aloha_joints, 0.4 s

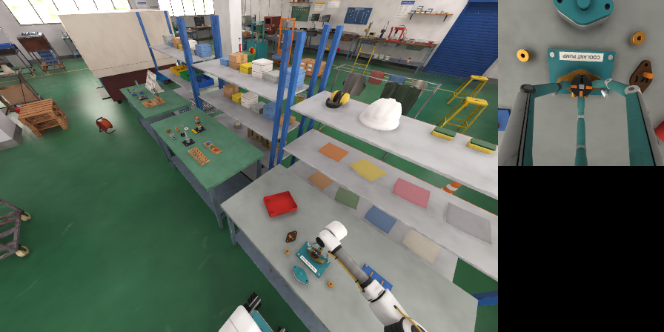R joints 72 21 -86 97 72 -89 17, 558 5 923, 0 0 -100, 51 86 0, 37, tips 0 -28 199, 25 16 200, -13 8 197. Torso joints 458. Base. Camera 38 52 1986, 50 50 -71, 71 -71 0
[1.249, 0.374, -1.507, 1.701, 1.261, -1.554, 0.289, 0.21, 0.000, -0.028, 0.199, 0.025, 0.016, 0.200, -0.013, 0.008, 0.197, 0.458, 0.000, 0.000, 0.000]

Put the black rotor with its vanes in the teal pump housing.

[1.245, 0.383, -1.507, 1.728, 1.258, -1.559, 0.307, 0.24, 0.000, -0.031, 0.200, 0.029, 0.018, 0.200, -0.016, 0.010, 0.197, 0.458, 0.000, 0.000, 0.000]
